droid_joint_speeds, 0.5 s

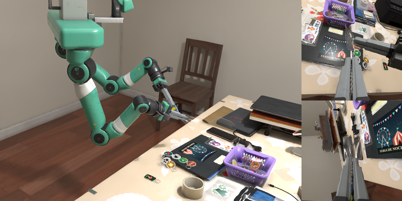R joints 30 11 132 -147 82 76, 445 -309 192, 91 9 -40, -40 7 -91, 2. L joints -32 48 85 -148 90 1, 428 -219 224, 22 -76 -62, -75 -54 39, 2. Torso joints 177. Base. Camera -249 -1538 831, 36 85 -37, 93 -37 6

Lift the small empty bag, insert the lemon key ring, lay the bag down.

[0.18, 0.02, -0.26, 0.49, -0.10, -0.21, 0.94, -0.12, 0.55, -0.92, -0.21, 0.07, 0.15, 1.00, 0.000, 0.000, 0.000, 0.000]
